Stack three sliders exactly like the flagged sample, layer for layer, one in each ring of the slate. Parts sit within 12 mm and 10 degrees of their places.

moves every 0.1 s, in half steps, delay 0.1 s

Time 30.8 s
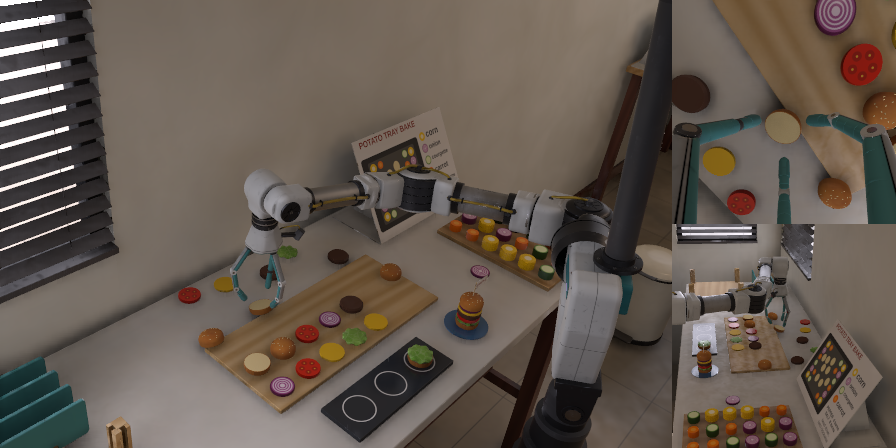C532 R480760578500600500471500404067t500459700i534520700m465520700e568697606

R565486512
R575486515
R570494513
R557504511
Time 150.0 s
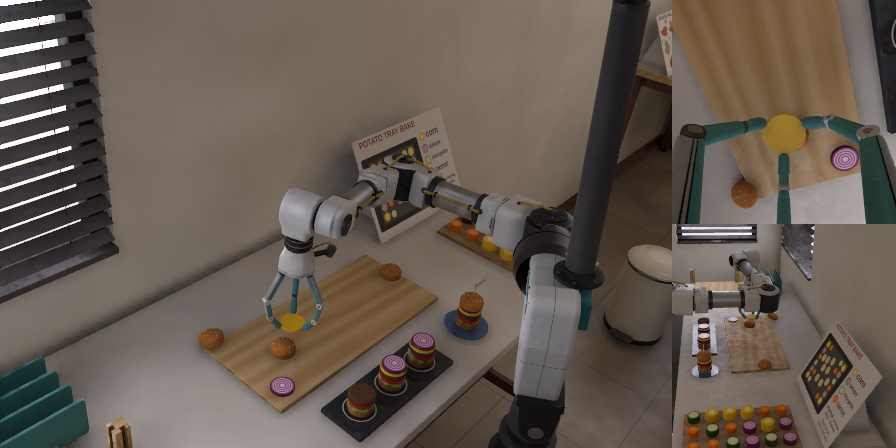C532 R501753547499600500497500400053t500467699i529516699m471516699e558696616

R600482380e472458463
R600484380e468452456
R600490380e463462445
R598496381
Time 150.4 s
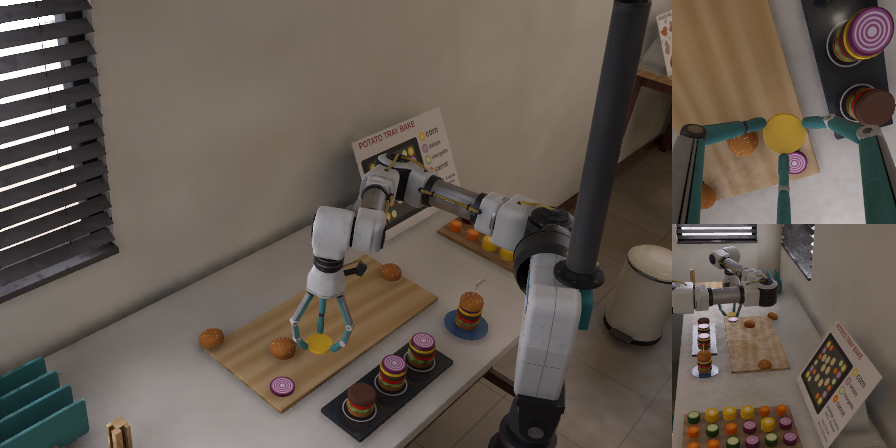C532 R516750528499600500497500400053t500467699i529516699m471516699e554691610

R594504386
R588514396
R569526419
R548536444t500501500i498499500m502498500
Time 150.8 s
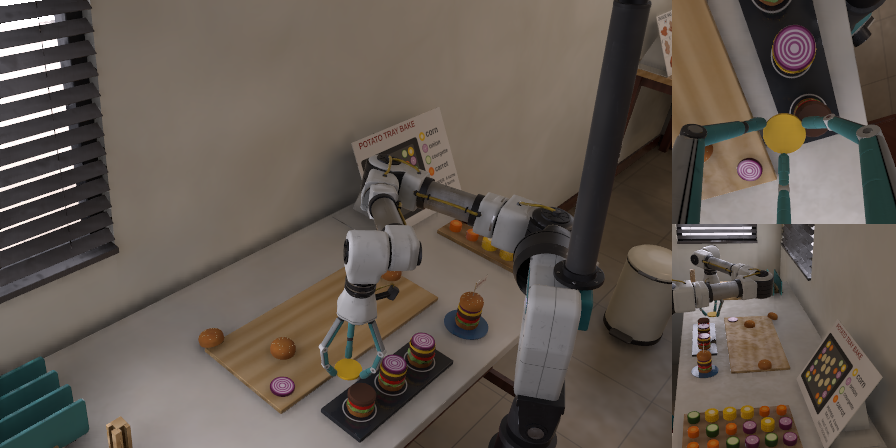C532 R531751510500600500497500400053t500467699i529516699m471516699e547688599

R525532469i499500500m501499500
R512522485t500499500i501500500m499500500
Rt500499500i501501500m499501500
Rt500498500i502501500m498501500
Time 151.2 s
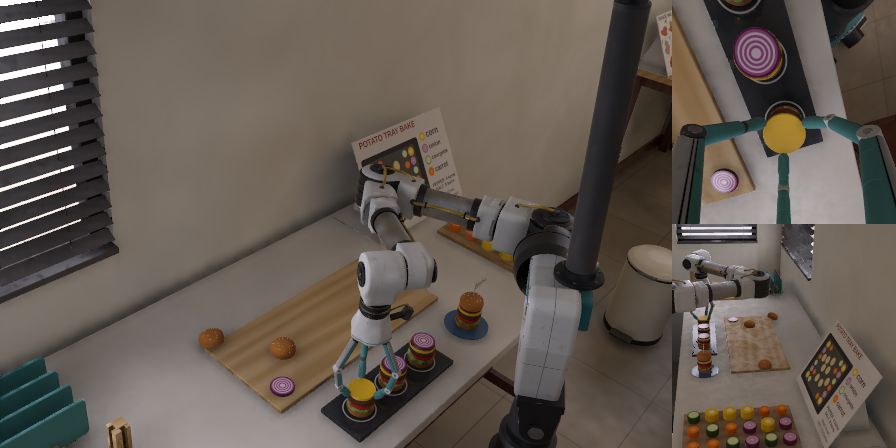C532 R537756503500600500497500400054t500467699i529517699m471516699e544691594

Rt500496500i503502500m497502500
Rt500495500i504502500m496503500
Rt500496500i504502500m496503500
Rt500497500
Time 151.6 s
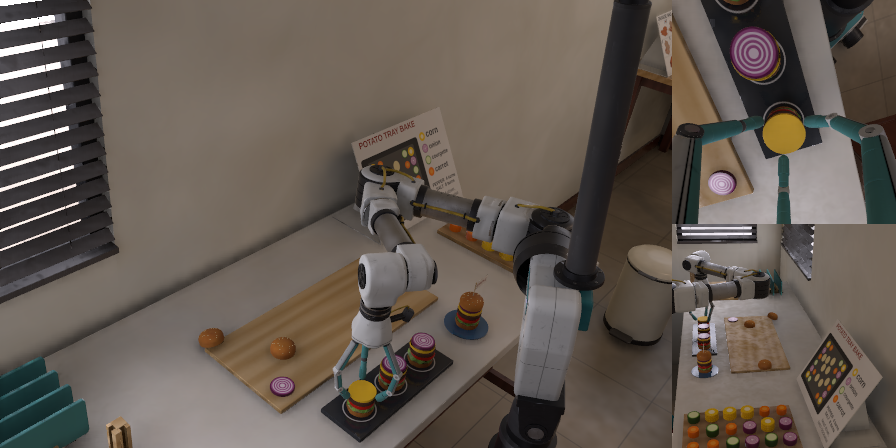C532 R537756503500600500497500400062t500462699i532519699m468518699e544692594

hold
hold
hold
hold
R501500497
R499500498
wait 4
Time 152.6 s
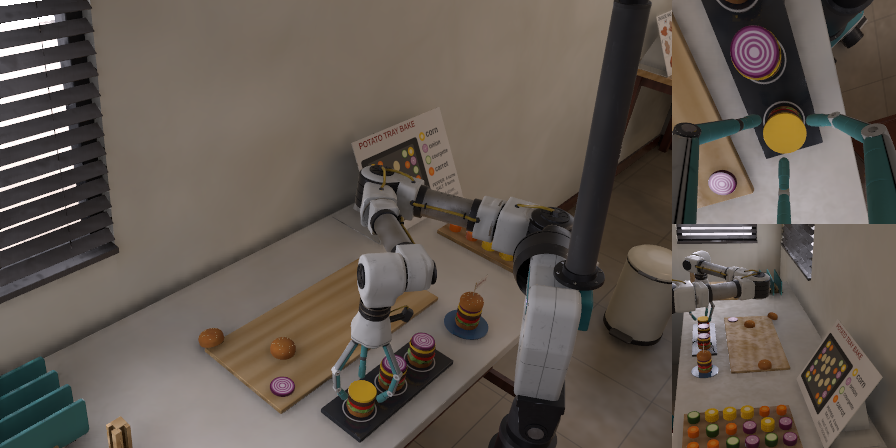C532 R536757503500600500497500400067t500460699i535520699m465520699e544692594

R496478500t500502500i497499500m503498500
R481460503t500509499i488494498m512493498
R452454511t500503500i496498500m504498500
R420466519t500498501i503501501m497502501
R395486527t500496501
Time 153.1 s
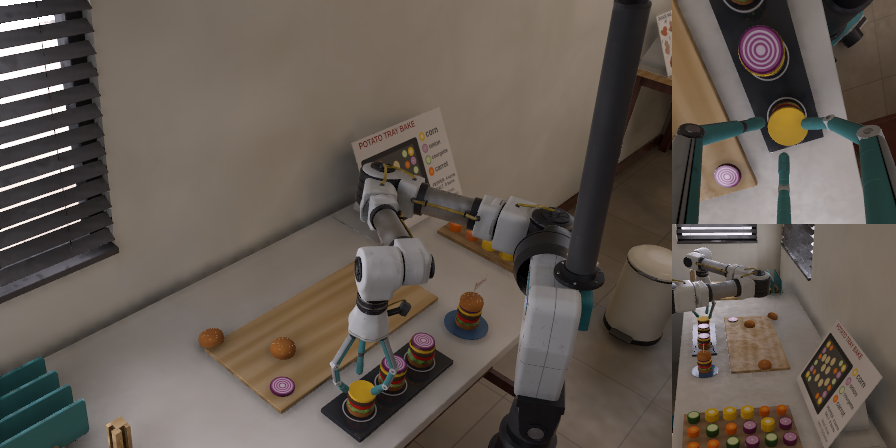C532 R534752504500600500497500400052t500466699i527516698m473516698e544689594

R383502531
R380516533i501501500
R381526530
R387532529
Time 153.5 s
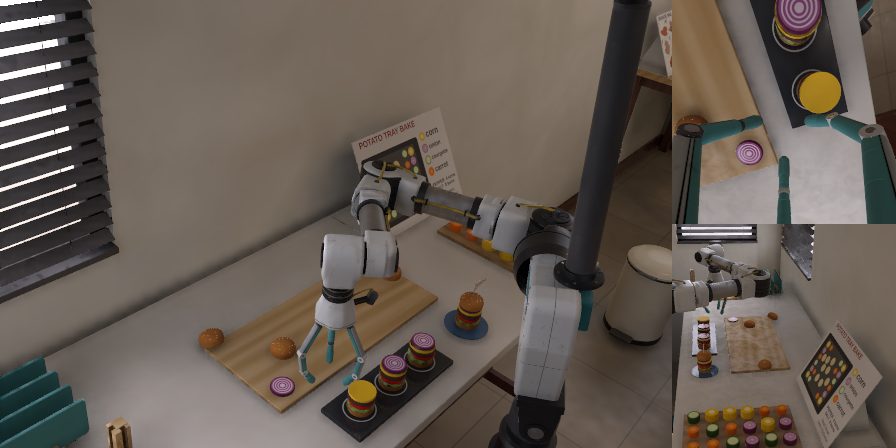C532 R517752508501600500497500400063t500462700i533519700m467519700e545690595

R397538527e494516489
R421542521
R445542515
R470532507
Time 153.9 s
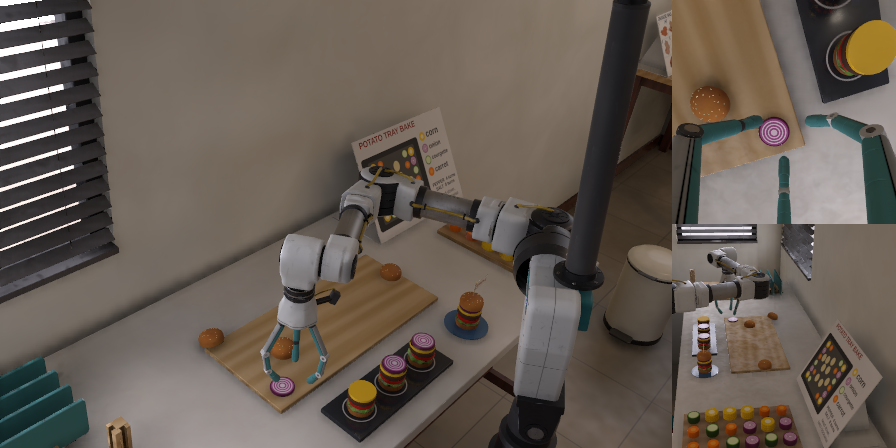C532 R500757513501600500497500400064t500462700i533519700m467519700e544692593

hold
hold
hold
hold
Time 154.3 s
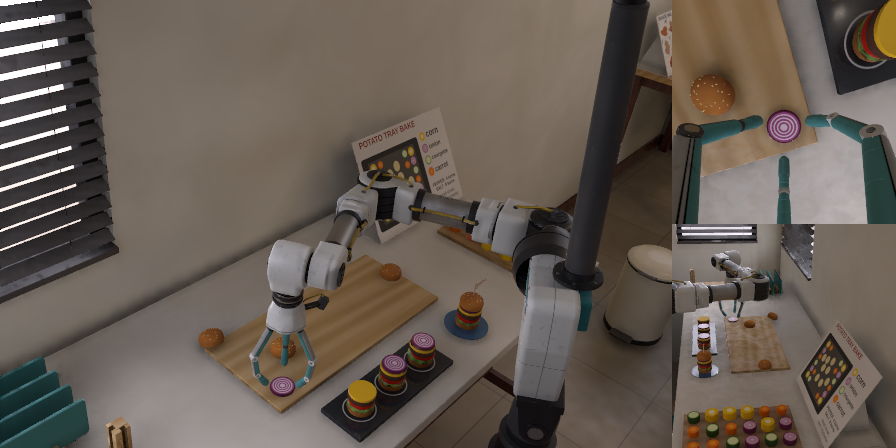C532 R496762514500600500497500400064t500462700i533519700m467519700e544694592

R502518499
R502536499
R504546498
R502538499t500503500i497498500m503498500
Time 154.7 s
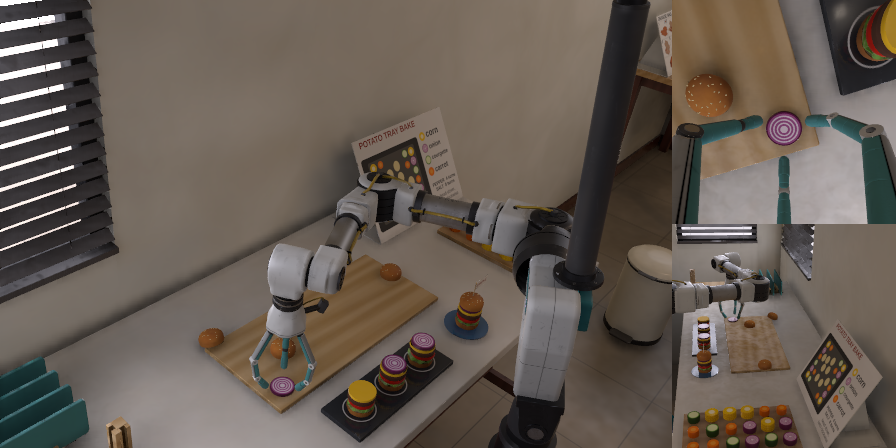C532 R496765514500600500497500400064t500462700i533519700m467519700e544696593

R502522499t500509500i493496500m508496500
Rt500502500i498499500m502499500
Rt500504499i495497499m506497499
Rt500504499i494497499m506496499
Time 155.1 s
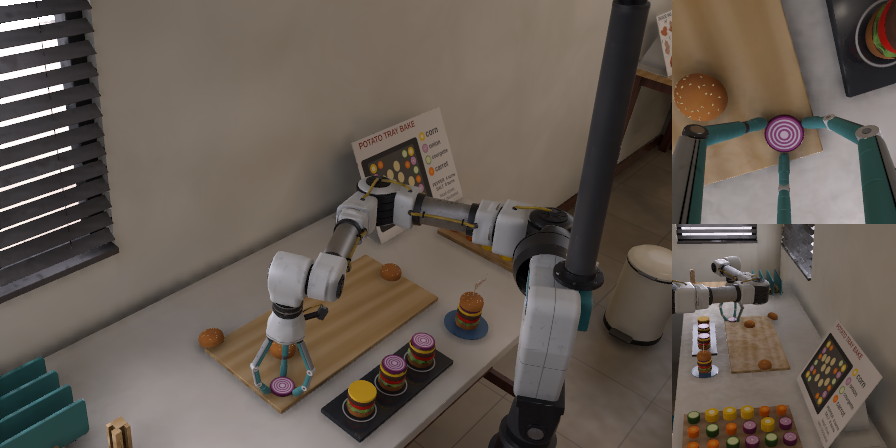C532 R496768514500600500497500400054t500467700i529517700m471517700e544698593

hold
R501500497
R501492497
R501484497
R501466497m504498499
R503452496
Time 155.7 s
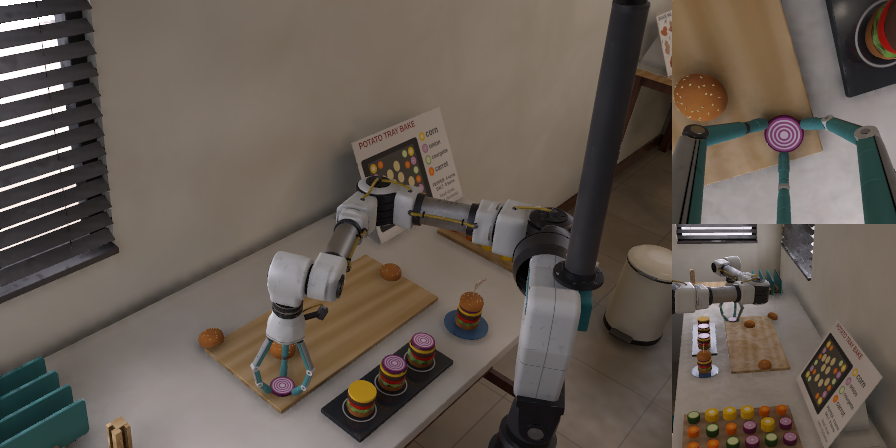C532 R496768514500600500497500400048t500469699i527516699m473515699e544698593

R504458498
hold
R502488499
R501494497500502500500
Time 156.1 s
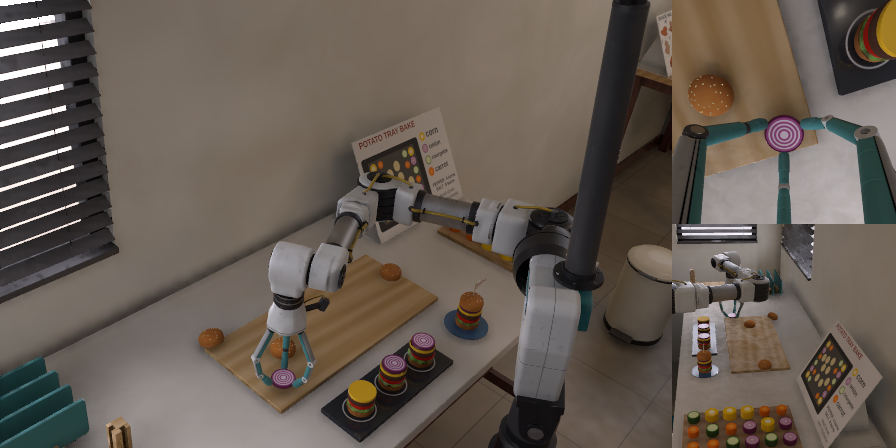C532 R496762514500600500497500400048t500469699i527516699m474515699e544695593

R501496497
hold
R504496498
R513482495
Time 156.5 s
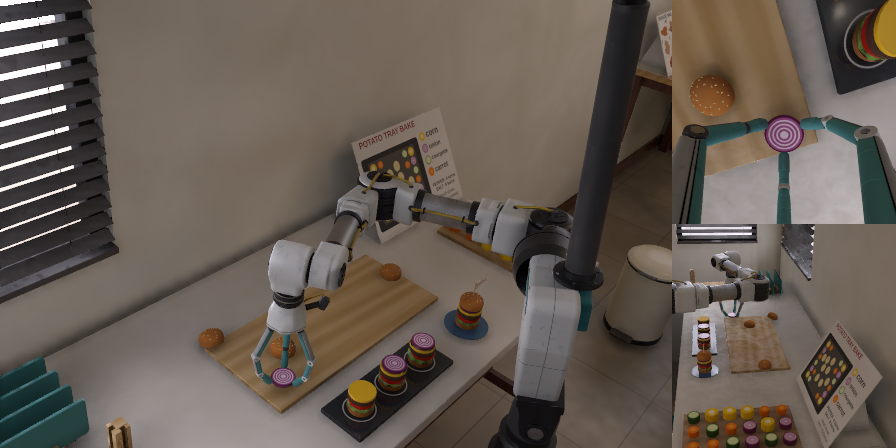C532 R496762514500600500496500400048t500469699i527516699m474515699e544695593

R528466490
R558456481
R586454474e506474512
R608458469e506474512
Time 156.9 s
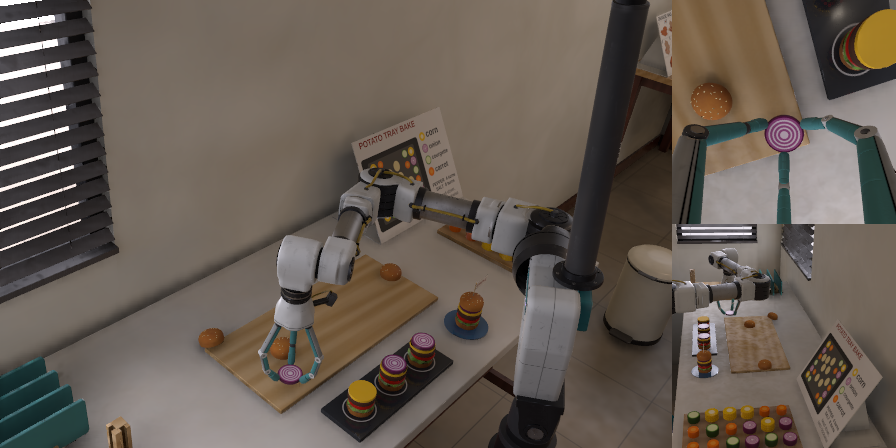C532 R501757513500600500496500400048t500469699i527516699m474515699e544693593

R619464465
R623472463i497497499
R621478464
R614486468
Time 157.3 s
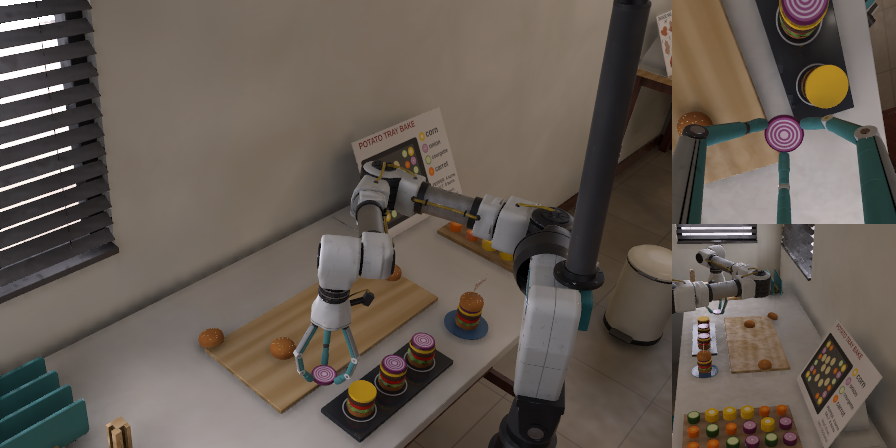C532 R519752508499600500496500400048t500469699i527515699m474515699e545690595

R604498471
R578514477
R553524484t500502500i497499500m502499500
R528524490t500501500i499500500m501500500
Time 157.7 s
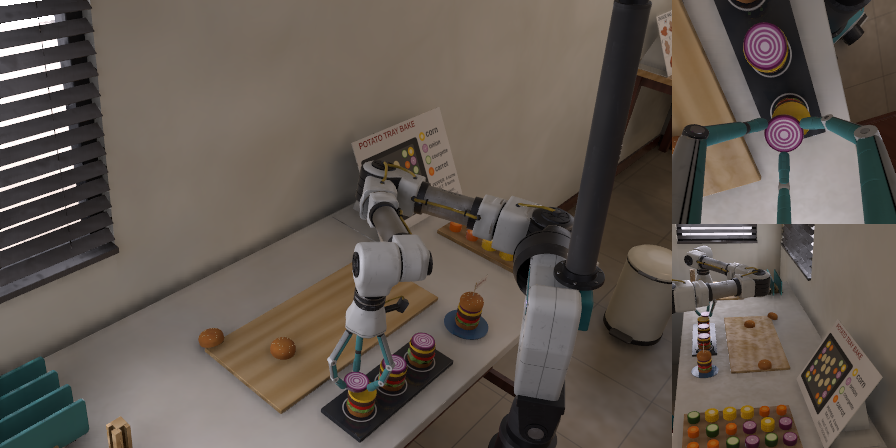C532 R534752504499600500496500400048t500469699i527515699m474515699e544689594

R512518494t500499500i501500500m499500500
Rt500498500i501500500m499500500
Rt500498500i502501500m498501500
Rt500497500i502501500m498502500
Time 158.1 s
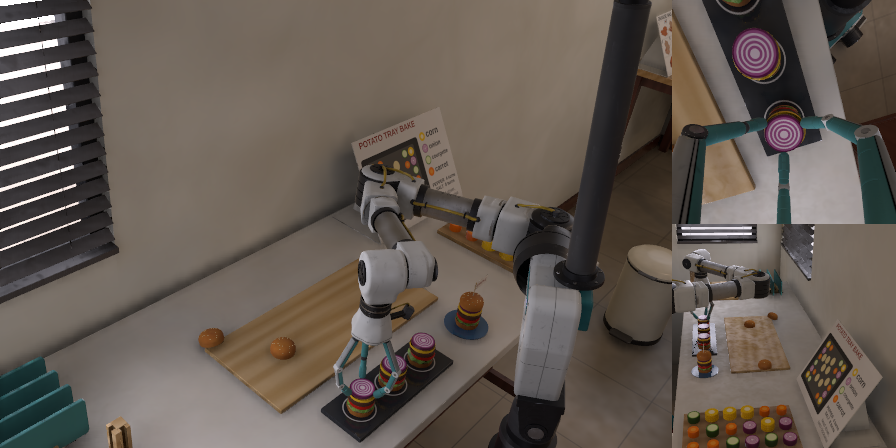C532 R536755503500600500496500400051t500468699i528515699m473516699e544691594

Rt500495500i505503500m495503500
Ri504503500
Rt500497500
Rm498501500
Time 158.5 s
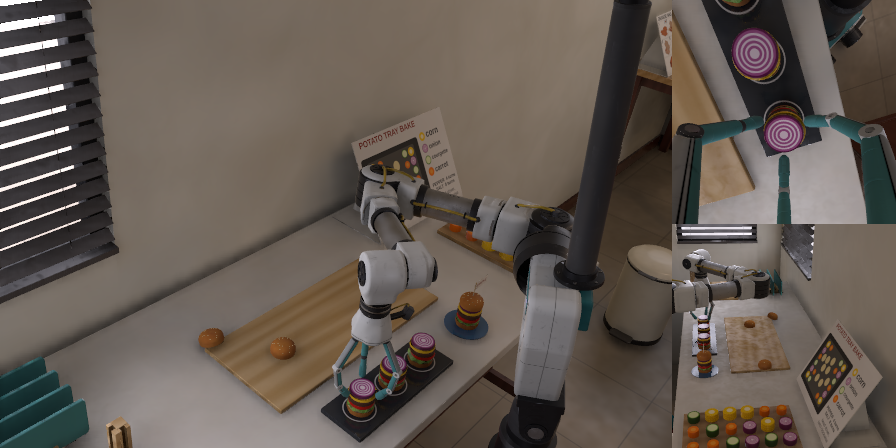C532 R536755503500600500496500400062t500463699i533518699m468519699e544691594

hold
R500496500t500497500i502502500m497501500
R497476506
R491456518i502501500
R474444545
R455446573
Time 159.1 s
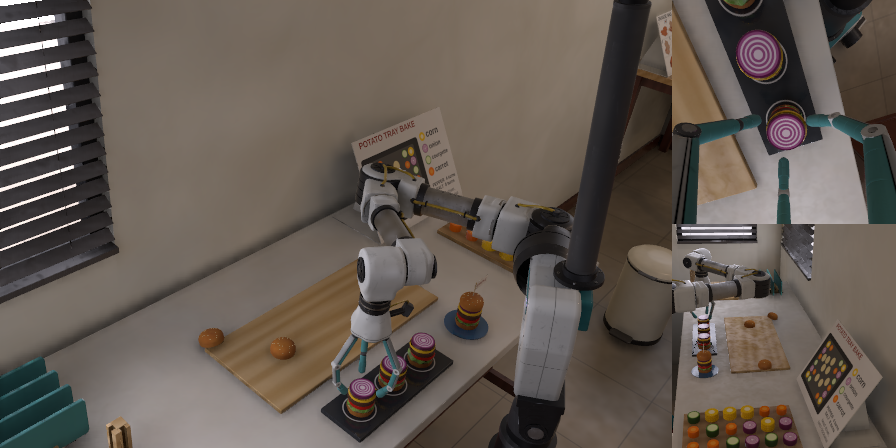C532 R536753504500600500496500400068t500459699i535520699m465520699e545690594

R435460597
R424476605
R416490607
R410498605
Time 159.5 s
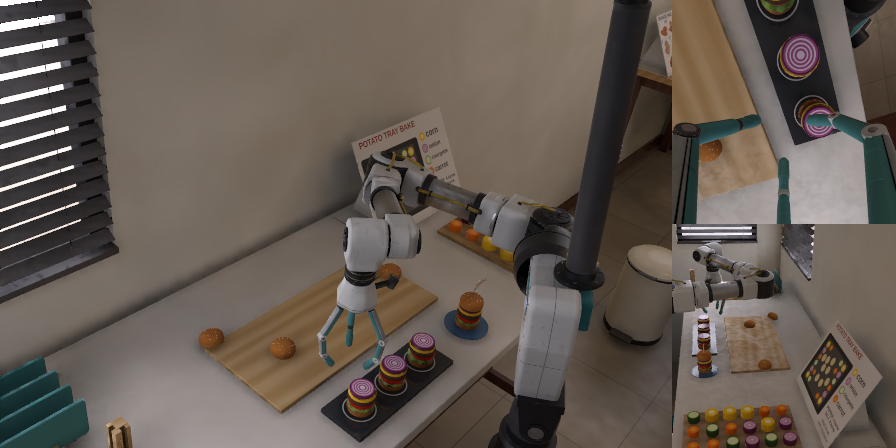C532 R527746517500600499496499400068t500459699i535520699m465520699e550687605

R407504602e534506548
R405508599e530506541
R401510596
R400512594
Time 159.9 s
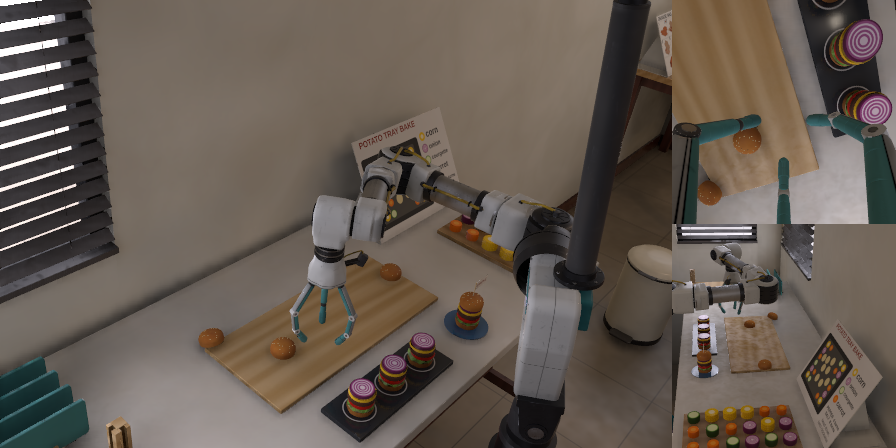C532 R513746534501600499496499400068t500459699i535520699m465520699e556688613

R397514592
R395516588
R391518586
R391520581e487506484
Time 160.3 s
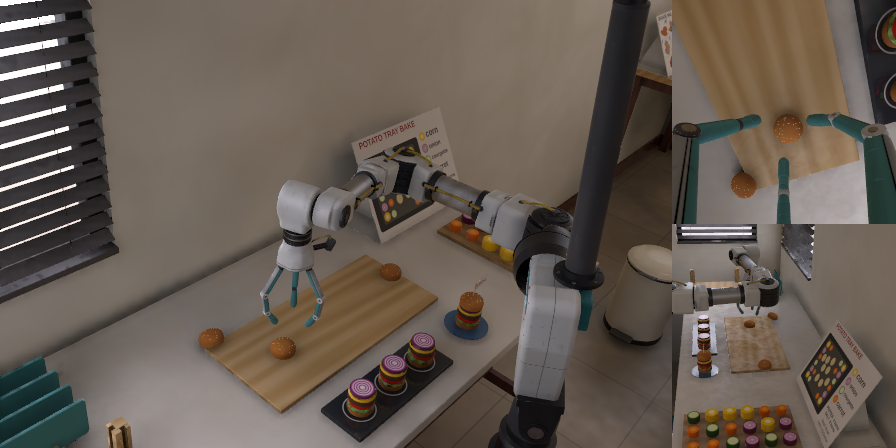C532 R496748549501600499496499400068t500459699i535520699m465520699e558690615

R392522574e480504474
R398526564
R415530549
R436534533
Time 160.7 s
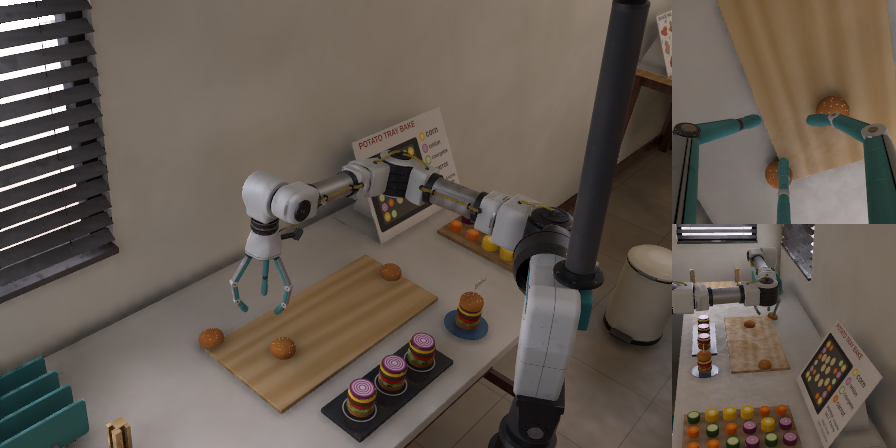C532 R479752561501600499496499400068t500459699i535520699m465520699e555691612

R462526518
R481514507
hold
hold
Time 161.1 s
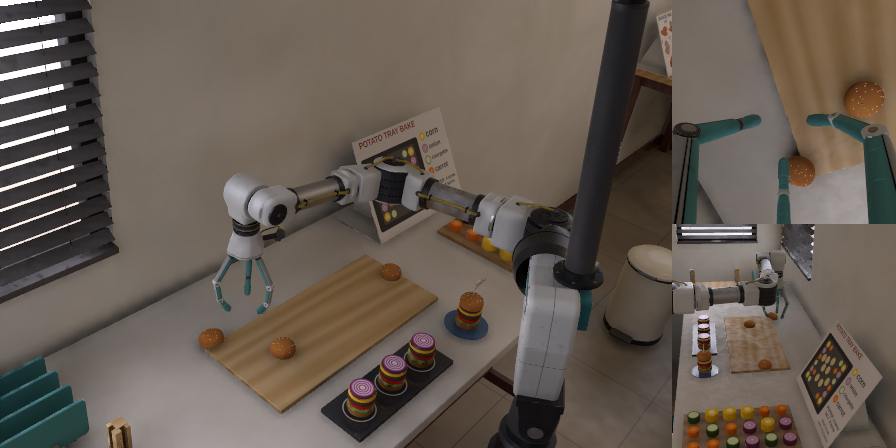C532 R471757566501600500496500400068t500459699i535520699m465520699e552693608

hold
hold
B502504500
B507515500
B514530500
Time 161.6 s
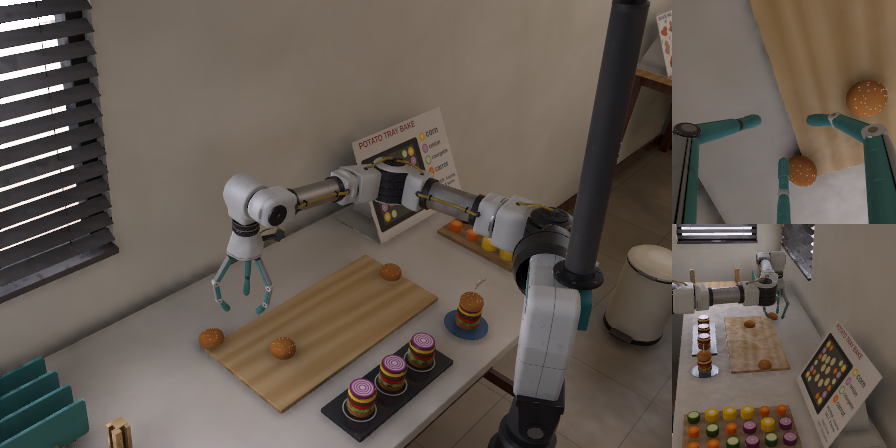C532 R470757566500600500496500400068t500459699i535520699m465520699e552693608

B520542500
B522545500
B519539500
B512525500
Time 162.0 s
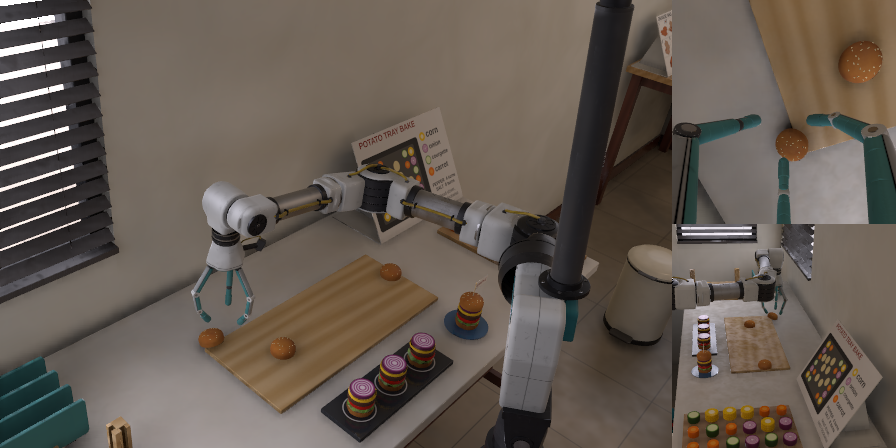C532 R459757553500600500496500400068t500459699i535520699m465520699e540693594

hold
hold
hold
hold
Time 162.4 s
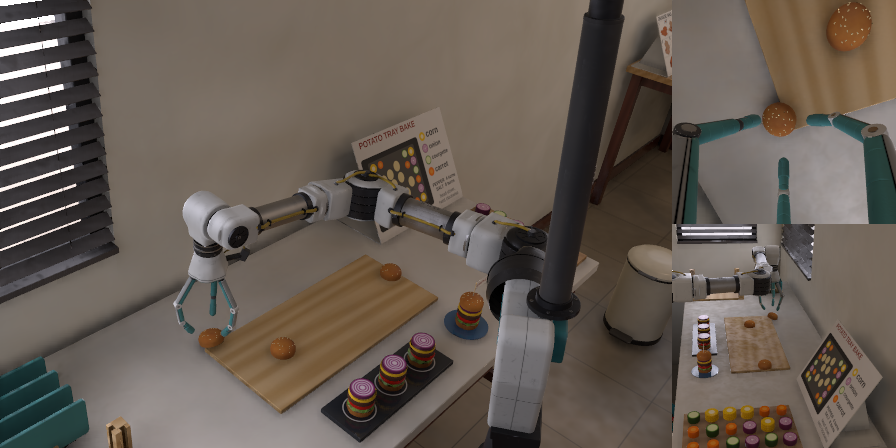C532 R454757546500600501496501400068t500459699i535520699m465520699e536693591

hold
hold
hold
hold
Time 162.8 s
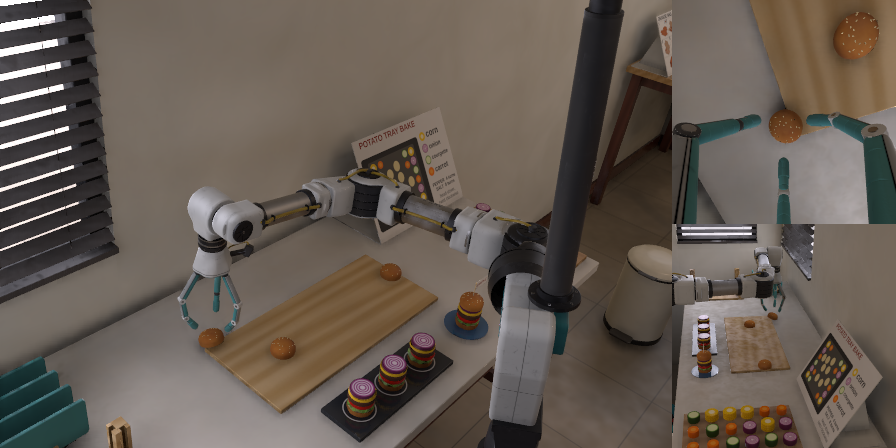C532 R455757549500600499496499400068t500459699i535520699m465520699e536693591

hold
hold
R496502505493500490500
R490508507485500483500
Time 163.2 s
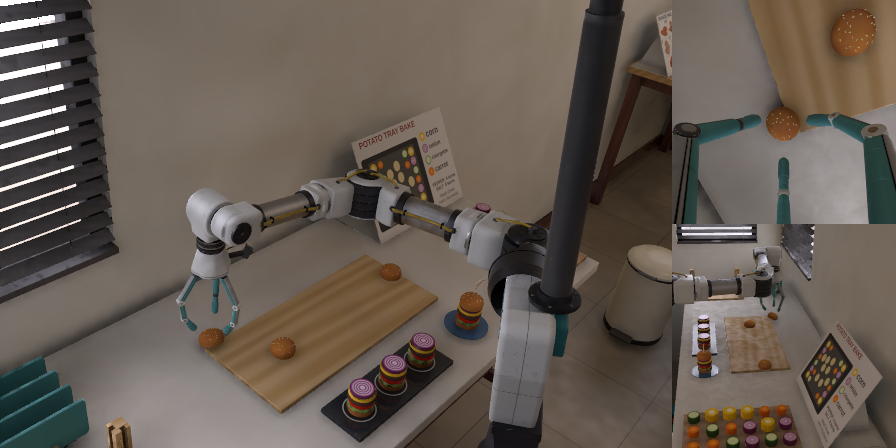C532 R454757548500600500496500400068t500459699i535520699m465520699e536693590

R484514513478500475500
R484516513475500473500
R482516514475500473500
R488520511475500474500
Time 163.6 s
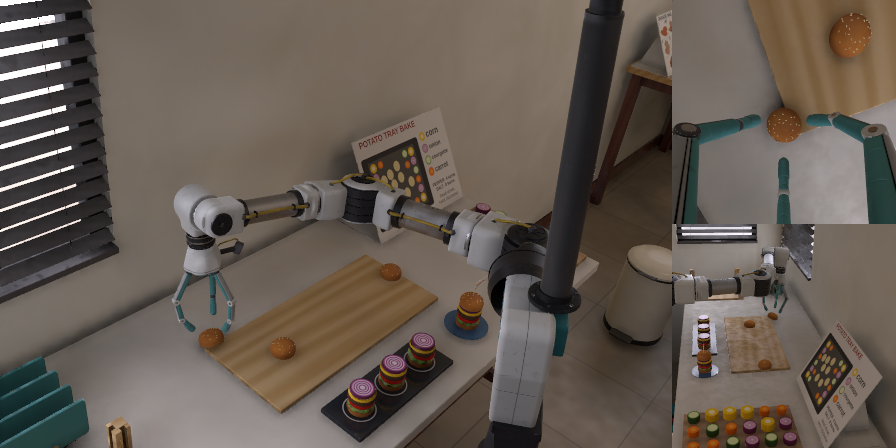C532 R453759549511599490496491401068t500459699i535520699m465520699e533694585

R498538501481500481500
R510554493
R514552488
R512538489t500503500i498499500m502499500
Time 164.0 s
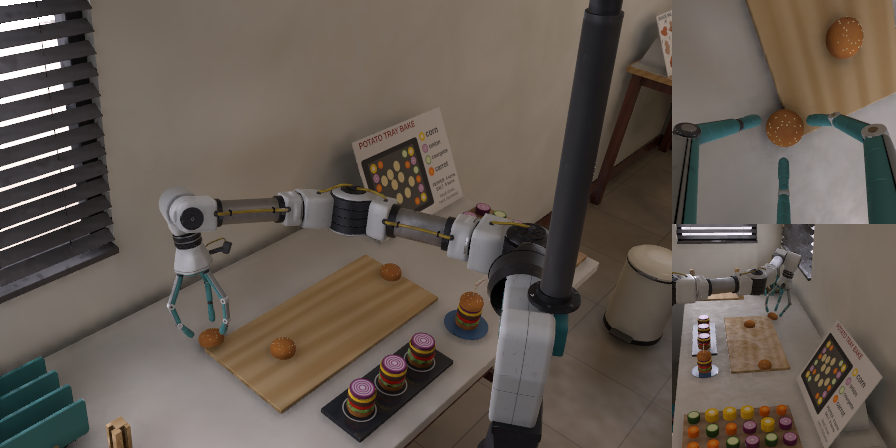C532 R452764550523595479494480402068t500459699i535520699m465520699e528697576

Rt500508500i493496500m507496500
Rt500512500i490494500m510495500
Rt500504499i494497499m506497499
Rt500502499i495498499m505498499
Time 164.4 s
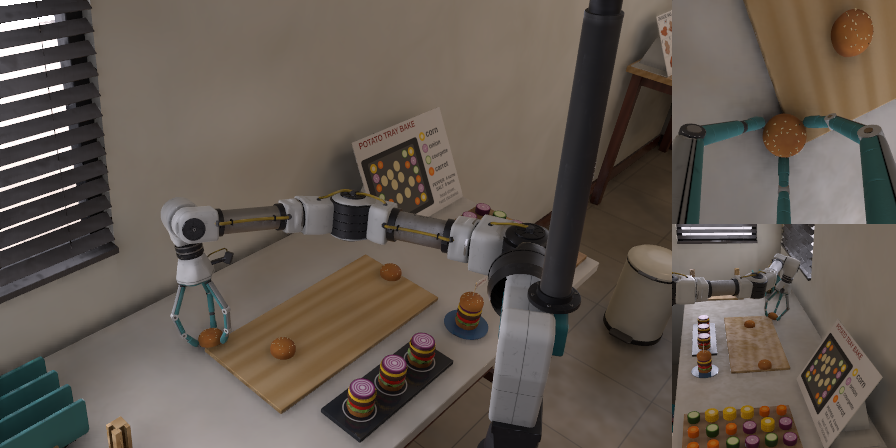C532 R453769549523595478494479402055t500467699i530517700m470517699e529700577

hold
R501496497i496498499m504498499
R502488499
R503482496501500502500
R504474495509500509500
R506472495516500519500e520484544
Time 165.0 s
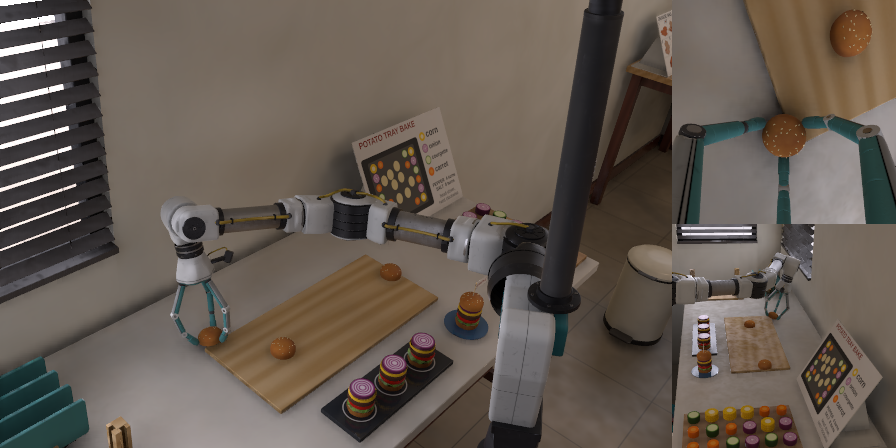C532 R453768549523595478494479402054t500467699i529516699m471516699e529699577

R508470494524500524500
R510470493525500527500
R509470491525500527500
R509472491525500527500
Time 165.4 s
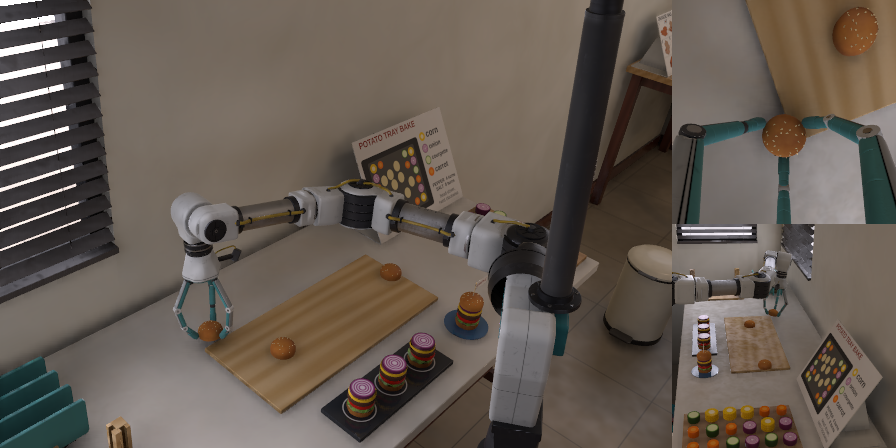C532 R453764549511599490496491401054t500467699i529516699m471516699e533697585

R507478492517500520500
Rm503498500
R503494496
hold
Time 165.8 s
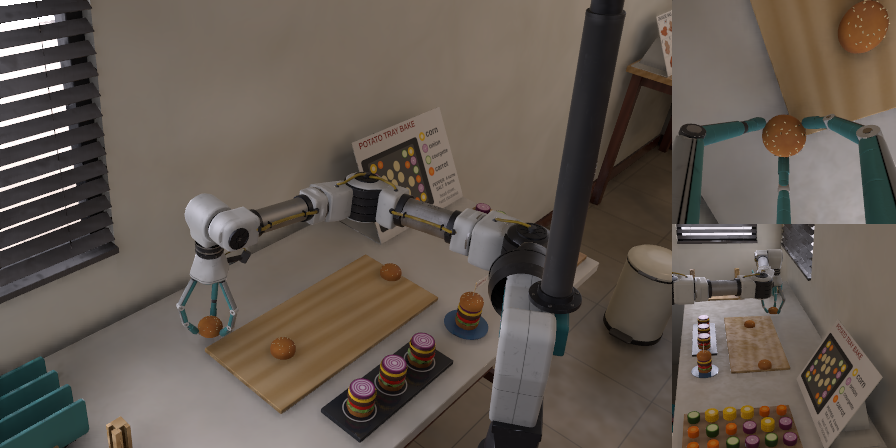C532 R453761549500600500496500400054t500467699i529516699m471516699e536695590

R502498499
hold
B499501500
B493503500
B482505500
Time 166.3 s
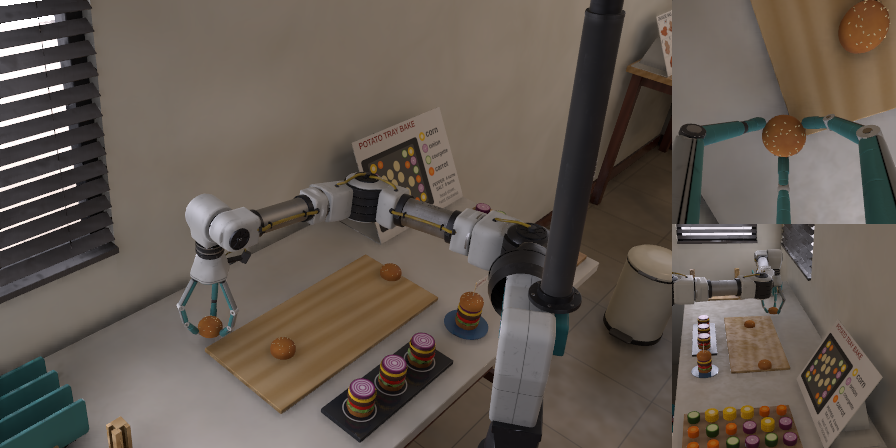C532 R454761549500600500496500400053t500467699i529516699m471516699e536695590

Ri497498500 B469508500
B457512500
B448515500
Rm503498499 B441516500
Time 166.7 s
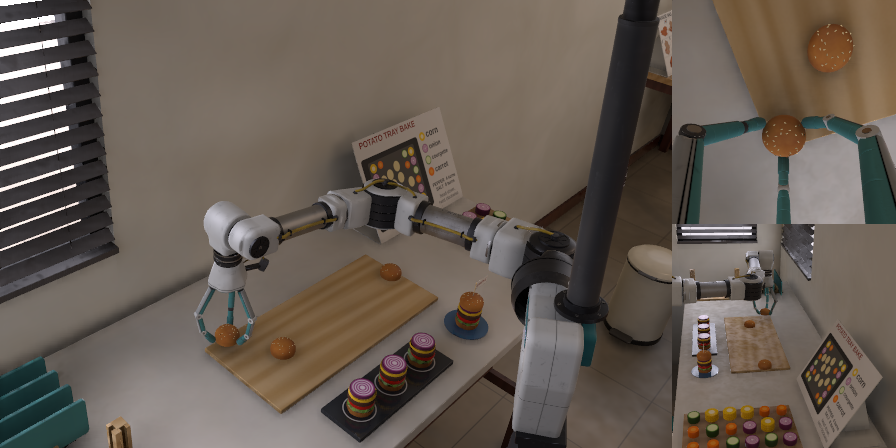C532 R466761541500600499496499400053t500467699i529516699m471516699e546695584

Ri497498499 B437517500
B437517500
B440516500
B446514500
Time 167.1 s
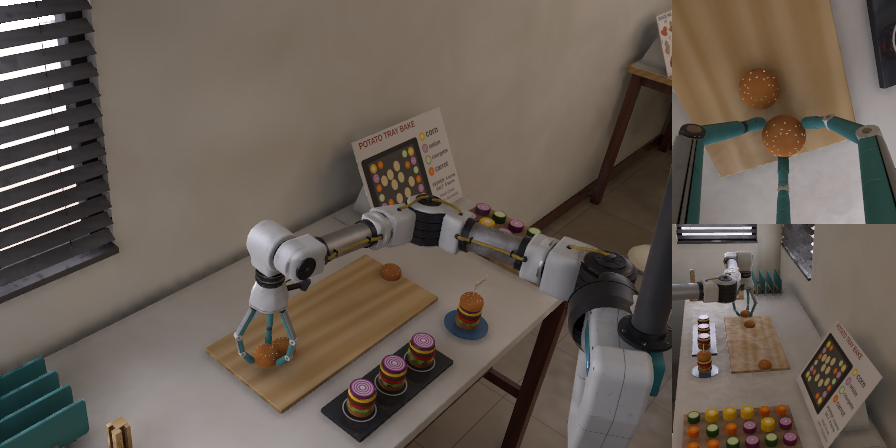C532 R489761526500600500496500400053t500467699i529516699m471516699e568695569

B454512500
B465509500
B478506500
B491503500
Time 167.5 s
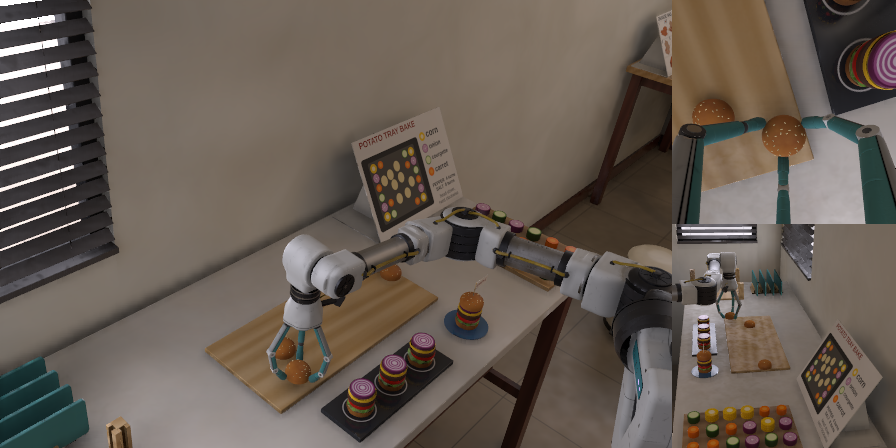C532 R505761517500600500496500400053t500467699i529516699m471516699e586695559

hold
hold
hold
hold
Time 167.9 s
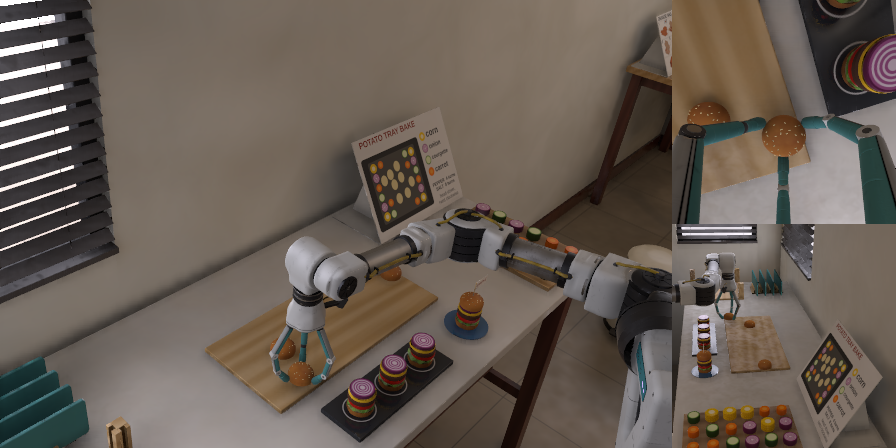C532 R505761516500600500496500400053t500467699i529516699m471516699e588695558

hold
hold
hold
hold
R511474494
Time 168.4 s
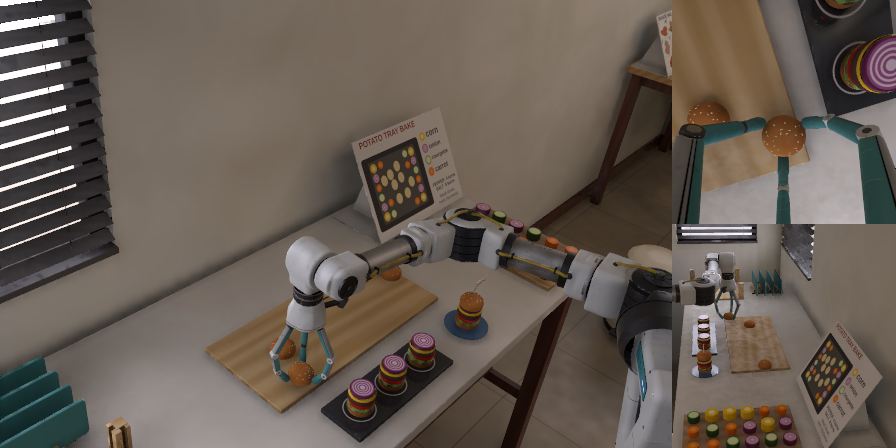C532 R505761516500600500496500400053t500467699i529516699m471516699e588695557

R521450489
R552434478
R583434464
R609444455502500499500i498497499e536482549
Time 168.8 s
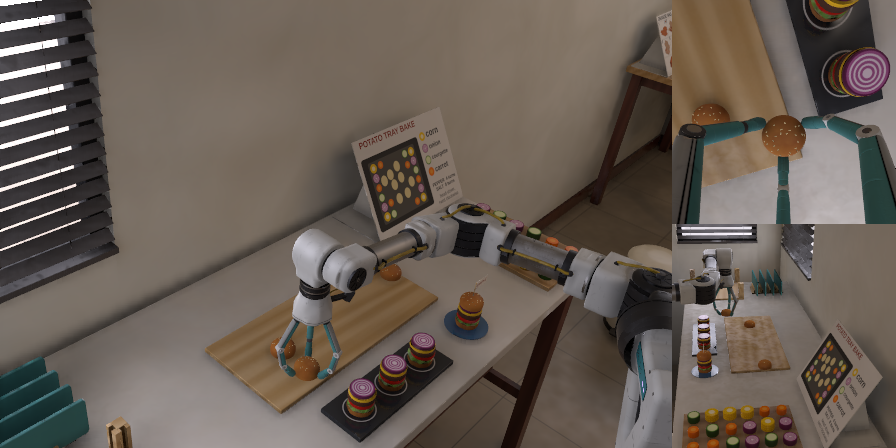C532 R510755514500600500496500400053t500467699i529516699m471515699e589693559

R623458450e539486550
R623474450e536492544
R615492452i497499500e533502537
R587510464
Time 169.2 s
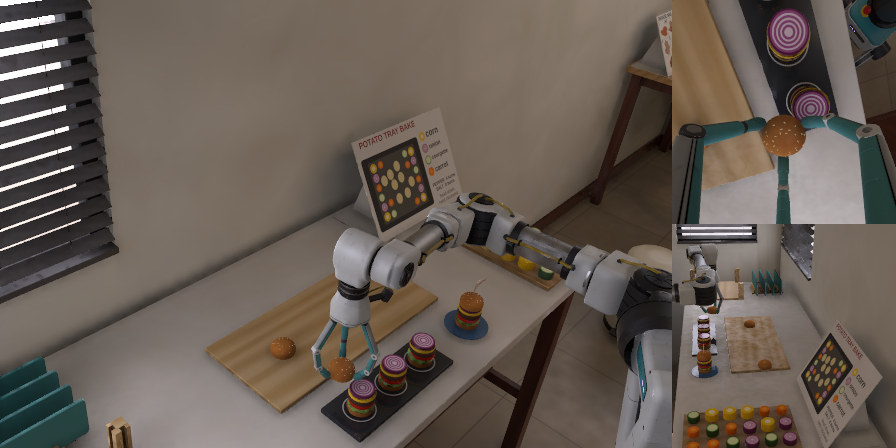C532 R528748507499600501496501400053t500467699i529515699m471515699e595690567

R559526474i498499500m502499500
R532528483t500501500i499499500m501500500
R516520492t500499500i501500500m499500500
R506508495t500498500m499501500
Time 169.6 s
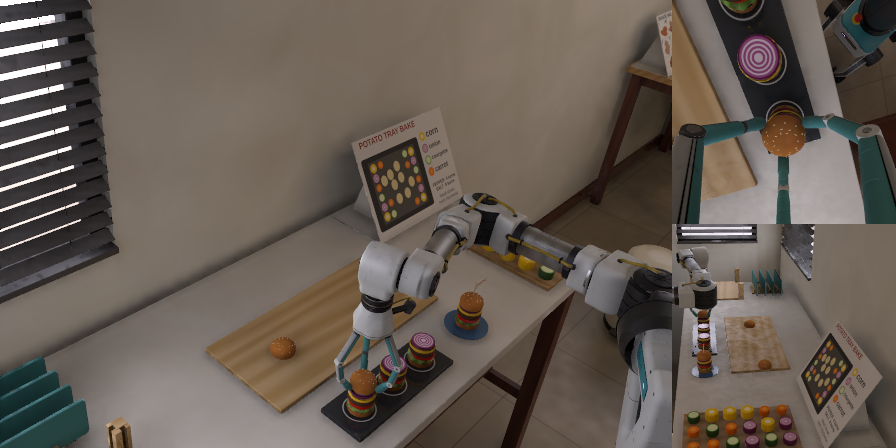C532 R537752503500600500496500400054t500467699i529516699m471516699e598692570

Rt500498500i502501500m498501500
R501500497t500497500i502501500m498501500
Rt500496500i504503500m496503500
Rt500496500m496503500
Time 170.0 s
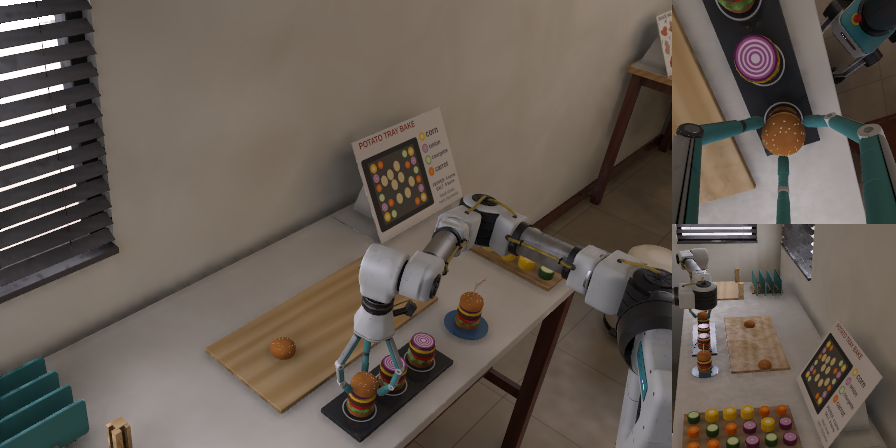C532 R537753503500600500496500400059t500463699i532517699m469517699e598693570

Ri503503500
hold
hold
R501474502
R497450508
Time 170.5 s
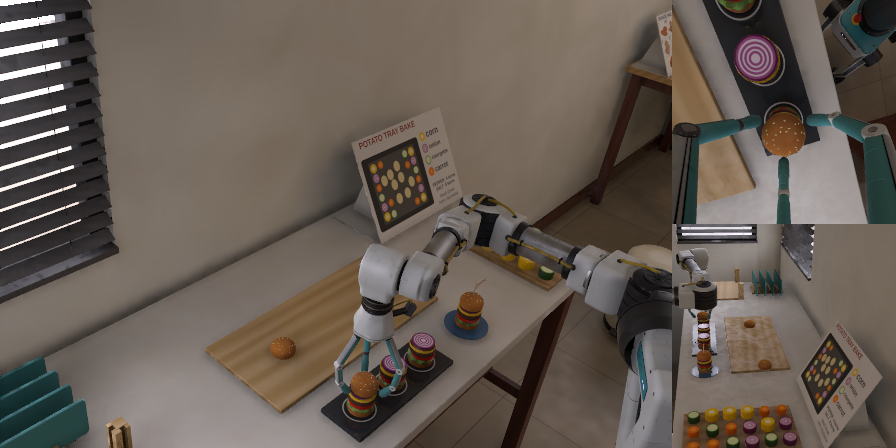C532 R537753503500600500496500400067t500460699i535520699m466519699e598693570

R487426531
R475422556
R456440579
R438466593
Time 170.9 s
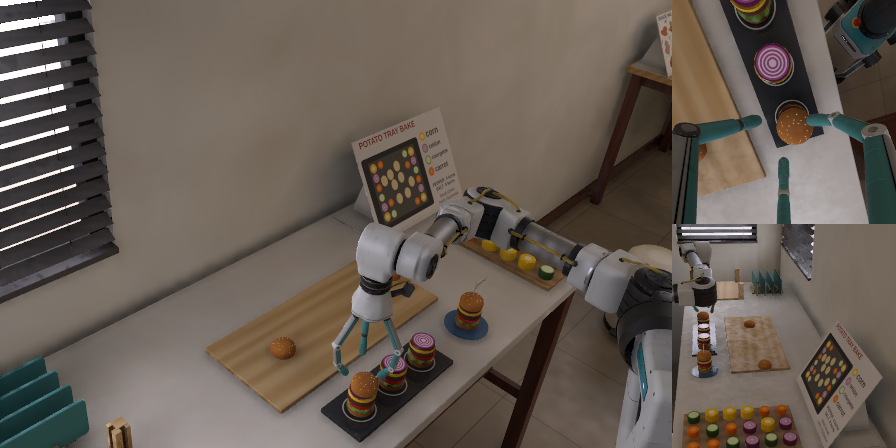C532 R535743509500600500496500400067t500460699i535520699m466519699e599689571

R424494598e505496504
R416512598e495502496
R408522593e485506485
R405530585e475510473
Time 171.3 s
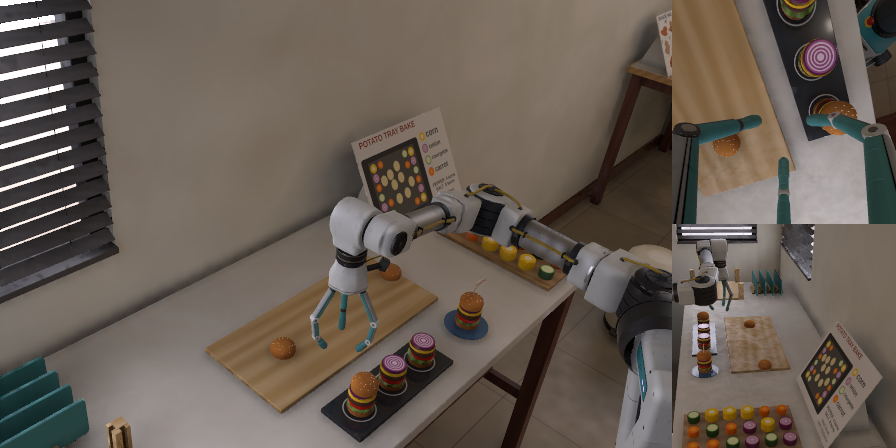C532 R523742524501600500496500400067t500460699i535520699m466519699e600687572

R400536577e463512458
R398542569e457514448
R400548559e449516436
R409554545e448518430
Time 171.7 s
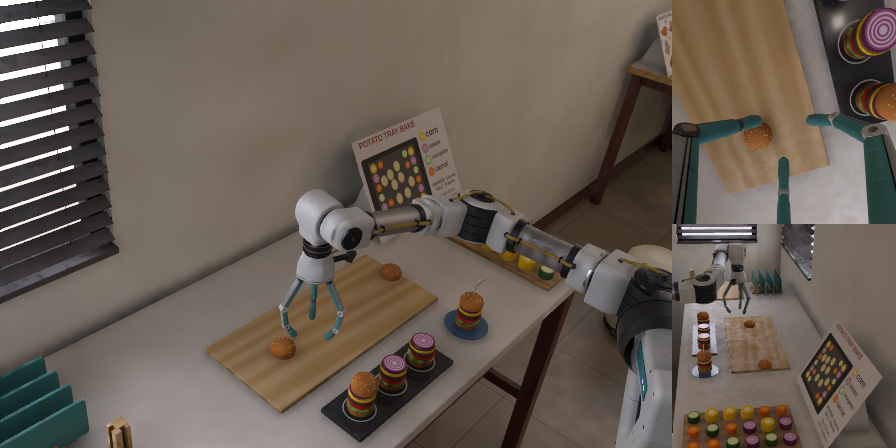C532 R507748537501600499496499400067t500460699i535520699m466519699e594688566

R427558529
R452554516
R474538507
hold
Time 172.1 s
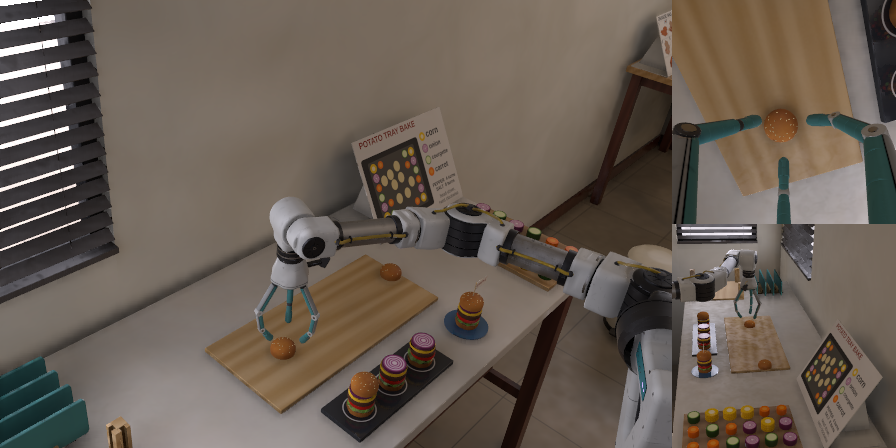C532 R496757542501600500496500400067t500460699i535520699m466519699e587691556

R497506499
hold
hold
R503498496
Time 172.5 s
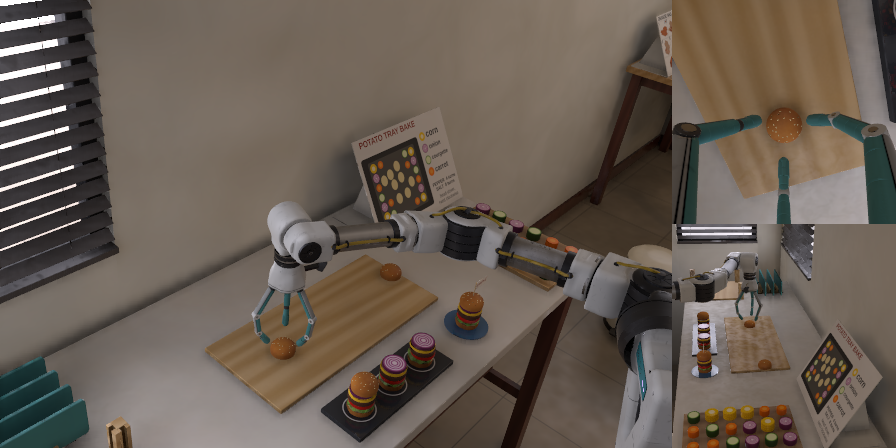C532 R495759542500600500496500400067t500460699i535520699m466519699e586692555

R503502496
R503524496
R503548496
R503558496
R503552496t500502500i498499500m502499500
